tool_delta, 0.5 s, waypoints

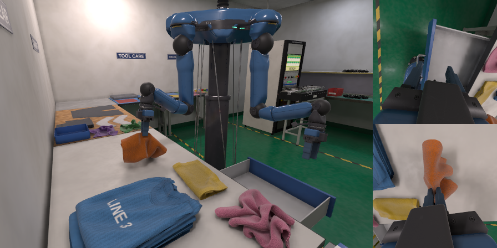R -217 329 913, -10 98 -18, -56 9 83, 8. L 558 396 779, -16 97 -21, -82 -25 -52, 60. Base. Camera 1278, 0 29 96, 100 1 0

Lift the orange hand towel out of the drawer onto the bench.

R523523522493496500497 L500500500 B500500500
